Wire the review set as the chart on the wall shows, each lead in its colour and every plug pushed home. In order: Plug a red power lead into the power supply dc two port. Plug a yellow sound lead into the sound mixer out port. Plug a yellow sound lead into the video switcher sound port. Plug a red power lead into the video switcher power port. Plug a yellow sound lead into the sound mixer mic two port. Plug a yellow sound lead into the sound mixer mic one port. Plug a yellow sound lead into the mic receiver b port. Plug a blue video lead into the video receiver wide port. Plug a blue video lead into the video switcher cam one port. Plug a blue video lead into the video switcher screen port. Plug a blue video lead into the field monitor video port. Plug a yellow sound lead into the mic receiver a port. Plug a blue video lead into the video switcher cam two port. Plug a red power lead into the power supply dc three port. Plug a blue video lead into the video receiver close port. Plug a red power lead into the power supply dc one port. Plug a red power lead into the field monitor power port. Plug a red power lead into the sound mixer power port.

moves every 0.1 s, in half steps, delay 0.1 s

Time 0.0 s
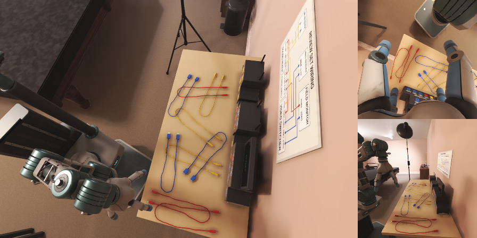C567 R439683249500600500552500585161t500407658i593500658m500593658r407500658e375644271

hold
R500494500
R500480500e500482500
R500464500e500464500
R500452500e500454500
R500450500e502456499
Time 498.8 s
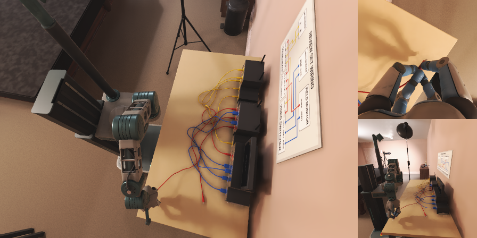C567 R444754244501600501416500554002t500490658i525500656m500511657r508500643e443651305

R506494500498492501500
R513486500495484503500
R521476500491472502500
R529468502487460502500e510488538
R540462505485448502500e510484551
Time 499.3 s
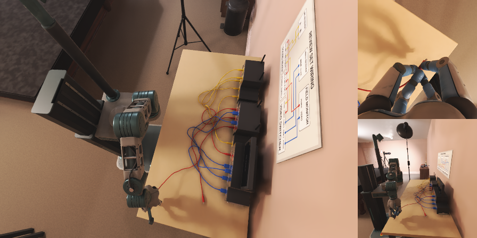C567 R447751244500600496409501541002t500490658i525500656m500511657r508500643e445649310

R550458513485440502500
R556460516485438500500
R561462520484436497500
R564466525484436497500
R565468527484436497500
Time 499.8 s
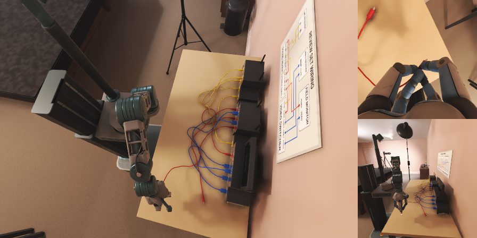C567 R461740248506598482401504486002t500490658i525500656m500511657r508500643e447643324

R565470534485436496500
R565472540485436494500
R564478552488438492500
R563484562489438488500
R562488572489438486500
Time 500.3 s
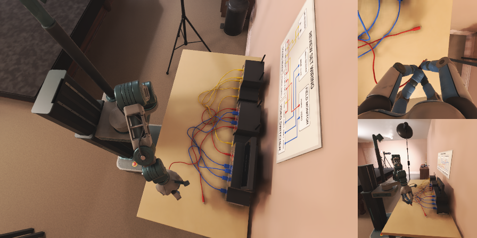C567 R479733258523595477425502434002t500490658i525500656m500511657r508500643e445639335

R560490580490440485500e481496538
R559494582490446483500
R557496583490450483500
R558500579490458483500
R558504579493466481500
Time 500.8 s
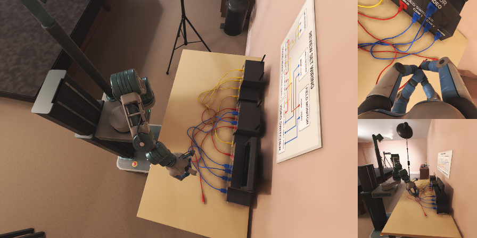C567 R496731279545588485467501406002t500490658i525500656m500511657r508500643e441637345

R557508577495476482500
R555512568496482484500
R559514555498488487500
R562516537500494487500
R564518517499498489500
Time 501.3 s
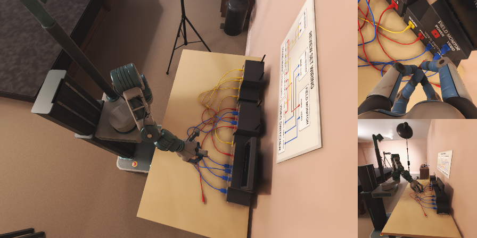C567 R511734297559580491485500401002t500490658i525500656m500511657r508500643e443638348

R566520503498502493500
R565522492499506496500e534524483
R562520489e534524483
R551516488501504498500e532522482
R541514487499504498500t500501499i508500502m500492496
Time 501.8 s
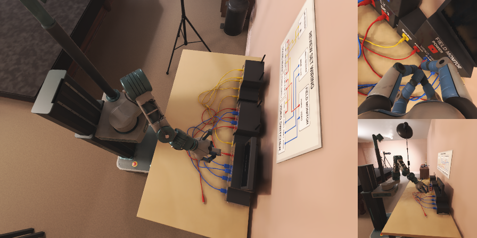C567 R528739297563577490483501401002t500490658i525500656m500511657r508500643e452644343

R527510493i509500503
R518506497t500503499i508500502
Rt500506498i502500500
R502500499t500507498i499500500m500492496
Rt500508497
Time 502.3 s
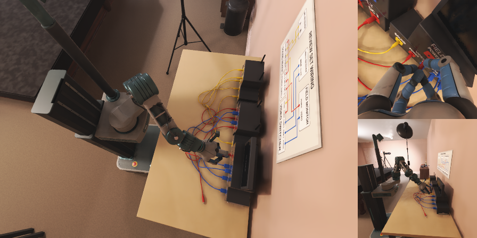C567 R534741295563577488481500402002t500489658i533500658m500510657r508500643e455645342

hold
hold
hold
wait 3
Rt500501498i495500499
Rt500499498
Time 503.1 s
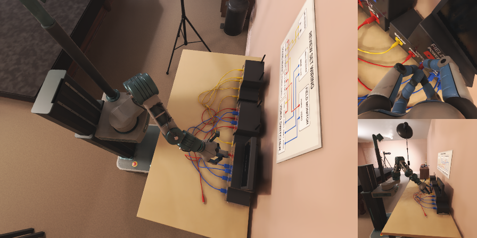C567 R534741295563576488481500402002t500490658i531500658m500511657r508500643e455645342

Rt500499498
Rt500503498
Rt500506498m500492496
Rt500508498
hold
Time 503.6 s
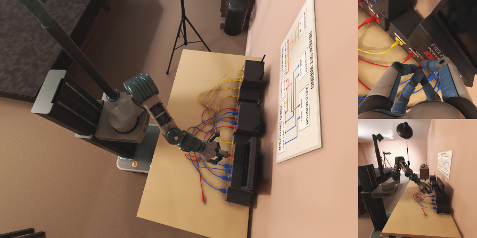C567 R534741295563576488481500402003t500488658i527500657m500510657r508500642e455645342

hold
Rt500502499m500493496
Rt500503498m500492495
Rt500505497
Rt500507496
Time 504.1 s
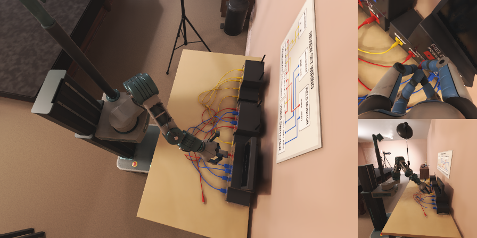C567 R534741295563576488481500402003t500489658i527500657m500510657r508500642e455645342

Rt500508496
Rt500509496
hold
hold
hold
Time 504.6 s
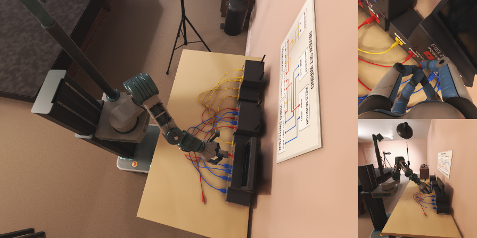C567 R534741295563576488481500402002t500490658i527500657m500511657r508500642e455645342

R504500499
R508500500499502498500
R511500499499504496500
R510498501
R506498500
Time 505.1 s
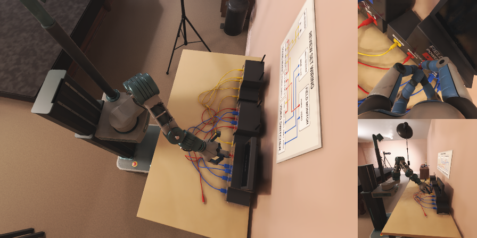C567 R536741295565575487480500402002t500490658i527500657m500511657r508500642e456646342

hold
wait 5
R502500499
R505500497499498498500
R505500497
R505500497500498500500
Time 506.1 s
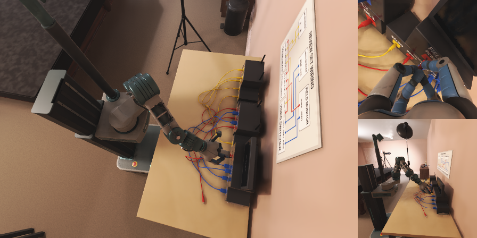C567 R537741295565575487480500402002t500490658i527500657m500511657r508500642e456646341

hold
R502500499
R501500498
R501502498
R504502499
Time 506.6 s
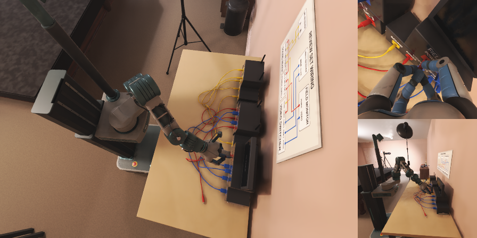C567 R537741295565575487481500402002t500490658i527500657m500511657r508500642e457647341

R507500498
hold
hold
hold
hold
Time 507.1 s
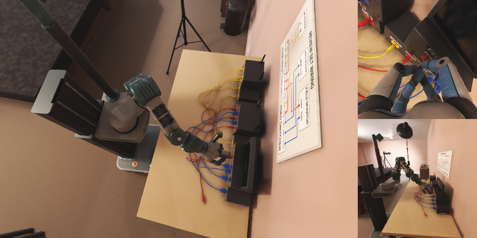C567 R538741294565575487481500402002t500490658i527500657m500511657r508500642e457647340

R502500501498500493500t500500499m500489495
R502500501495502488500m500488494
R502500501493502488500t500501499m500487494
R502498501495500488500t500504499m500487493
R502500501496500493500t500507498m500486492
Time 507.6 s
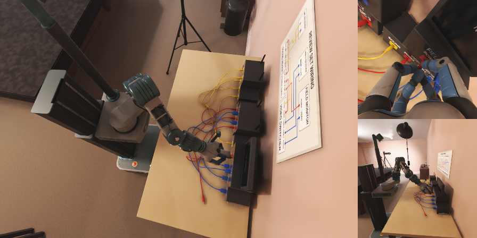C567 R538741294571569484480498402003t500488658i527500657m500509657r509500642e455647340

R502500499t500510497m500485491
hold
Rt500503498m500495497
Rt500504496m500491495
Rt500505494m500488493
